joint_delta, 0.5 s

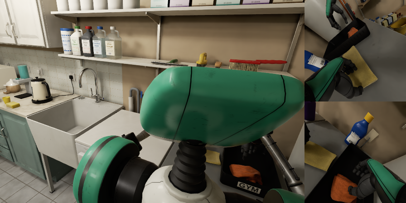R joints 55 33 -33 103 33 -93 35, 583 -180 976, 0 0 -100, 100 -1 0, 42, tips 15 18 125, 21 76 126, 4 75 125, -13 76 121, -28 78 109. L joints 68 22 -46 56 83 -80 -63, 614 107 883, 1 -2 -100, -12 99 -2, 51, tips 15 -14 124, 21 -80 126, 4 -79 125, -13 -80 121, -27 -82 109. Torso joints 243. Base. Camera -223 -38 1510, 84 39 -37, 43 -90 3

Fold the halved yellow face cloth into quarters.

R500500500499500500500501t500500500m500501500r500500500l499500500 L478501503507493528516501t500500500i499500499m500499500l500500500 B500500500
